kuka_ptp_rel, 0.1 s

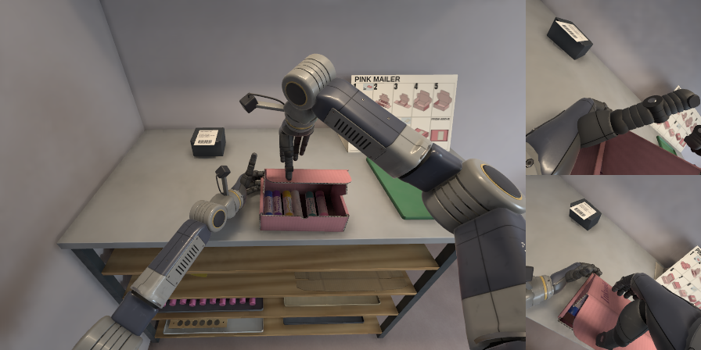R joints 17 93 -66 71 63 -97 48, 590 -74 1038, -18 1 -98, 98 -2 -18, 79, tips 15 -1 124, 21 93 126, 4 93 126, -13 94 121, -28 95 107. L joints 15 39 -46 72 40 -25 80, 672 -41 917, 30 -94 -17, -93 -33 18, 64, tips 121 -1 41, 21 -81 125, 4 -80 126, -12 -80 122, -27 -84 109. Torso joints 511. Base. Head -1 38. Camera 121 -2 1384, 78 -2 -62, -3 -100 0

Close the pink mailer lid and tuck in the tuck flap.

R: GRIP(77.6)
L: PTP_REL {A1 -0.04, A2 -0.25, A3 0.11, A4 0.28, A5 -0.34, A6 -0.11, A7 0.15}
L: GRIP(60.9)
L: SET_thumb({thumb_x 1.3, thumb_y -1.9, thumb_z -3.6})
